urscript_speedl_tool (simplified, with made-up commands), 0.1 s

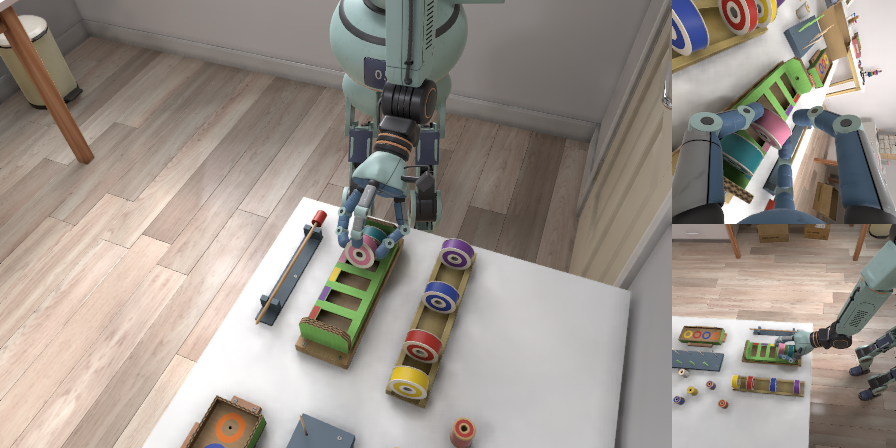R 0 667 526, -36 51 -78, -90 -42 13, 43, tips 0 -35 146, 17 10 142, -29 19 146. Camera 757, -5 76 65, 100 6 0

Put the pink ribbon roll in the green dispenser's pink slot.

speedl(in_tool([-0.024, -0.016, -0.012, 0.00, 0.00, 0.00]), a=5)
rq_move(204)
set_thumb([0.000, 0.000, 0.000])
set_index([0.000, 0.000, 0.000])
set_middle([0.000, 0.000, 0.000])
